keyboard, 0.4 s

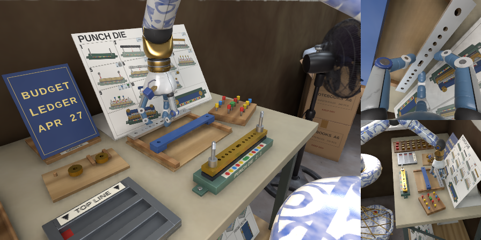R -58 297 596, 0 100 0, -73 0 68, 42, tips 0 -19 145, 28 19 147, -28 19 147. Base. Camera 1126, -1 44 90, 100 2 0

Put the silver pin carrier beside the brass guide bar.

> d24 r32 s22 x15
